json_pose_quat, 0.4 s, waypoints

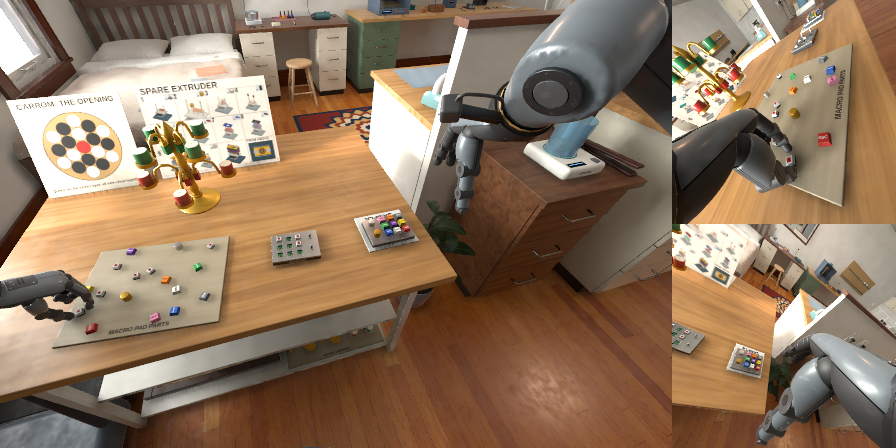R 493 -154 1142, 0 0 -100, 100 0 0, 96, tips 17 -13 122, 29 106 124, 6 107 125, -18 107 121. L 385 607 825, 2 -4 -100, -83 55 -4, 9, tips 16 -28 124, 25 -64 125, 6 -44 75, -13 -40 67. Camera 130 6 1404, 69 5 -72, 7 -100 0
{"right": {"position": [0.493, -0.154, 1.142], "rotation": [0.000, -0.707, -0.707, 0.000], "gripper": 0.096, "thumb": [0.017, -0.013, 0.122], "index": [0.029, 0.106, 0.124], "middle": [0.006, 0.107, 0.125], "ring": [-0.018, 0.107, 0.121]}, "left": {"position": [0.385, 0.607, 0.825], "rotation": [0.000, 0.474, -0.880, 0.023], "gripper": 0.009, "thumb": [0.016, -0.028, 0.124], "index": [0.025, -0.064, 0.125], "middle": [0.006, -0.044, 0.075], "ring": [-0.013, -0.040, 0.067]}}

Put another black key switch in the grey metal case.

{"left": {"position": [0.385, 0.608, 0.826], "gripper": 0.002, "thumb": [0.016, -0.033, 0.124], "index": [0.024, -0.059, 0.125], "middle": [0.006, -0.044, 0.074]}}
